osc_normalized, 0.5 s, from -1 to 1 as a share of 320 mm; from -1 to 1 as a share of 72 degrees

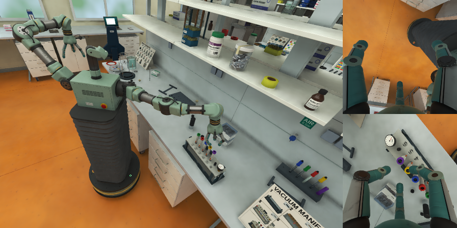R -252 -843 1164, -14 -25 -96, 59 75 -28, 47, tips 0 -32 146, 27 16 147, -27 16 147. L 319 319 1366, 0 0 -100, 0 -100 0, 142, tips 0 82 147, 71 -41 147, -71 -41 147. Base. Camera -915 -541 1903, 77 -1 -64, 8 -99 11

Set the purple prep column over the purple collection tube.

[0.074, 0.063, 0.152, 0.040, -0.025, -0.001, 0.09, 0.000, -0.027, 0.000, 0.017, 0.011, 0.000, -0.017, 0.011, 0.000, 0.000, 0.000, 0.000, 0.000, 0.000, 0.000, -1.00, 0.000, 0.000, 0.000, 0.000, 0.000, 0.000, 0.000, 0.000, 0.000, 0.000, 0.000, 0.000]
